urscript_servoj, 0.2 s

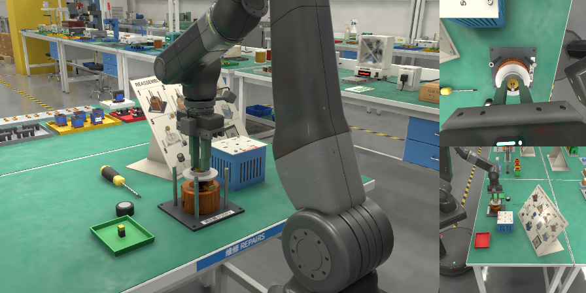R joints 37 25 94 0 61 83, 364 -307 120, 0 0 -100, -87 50 0, 23. Torso joints 347. Base. Camera 86 553 469, 25 -91 -32, -96 -26 1
servoj([0.6401, 0.4302, 1.6373, 0.0037, 1.0730, 1.4494])
rq_move(201)
set_torso([0.347])
set_base([0.000, 0.000, 0.0000])

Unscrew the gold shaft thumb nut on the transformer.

servoj([0.6385, 0.4279, 1.6428, 0.0010, 1.0641, 0.9637])
rq_move(255)
set_base([0.000, 0.000, 0.0002])
